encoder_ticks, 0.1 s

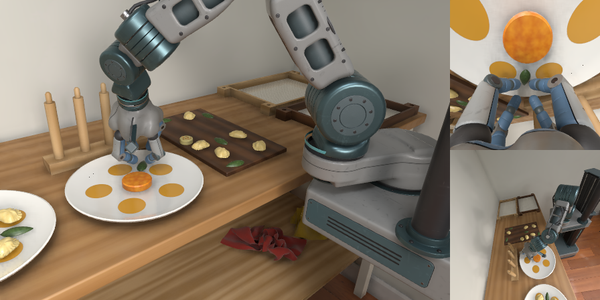R joints -66 18 27 107 33 39 16, 500 334 42, 34 -25 -90, 94 19 30, 31, tips 0 -25 157, 24 0 157, 0 25 158, -25 0 157. Torso joints 572. Base. Camera -176 720 435, 64 -62 -45, -68 -73 4
1302,2252,2352,3264,2422,2489,2234,31,0,-25,157,24,0,157,0,25,158,-25,0,157,572,0,0,2048

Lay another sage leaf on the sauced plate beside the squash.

1308,2250,2313,3271,2432,2510,2201,29,0,-24,158,24,0,157,0,25,157,-24,0,157,572,0,0,2048
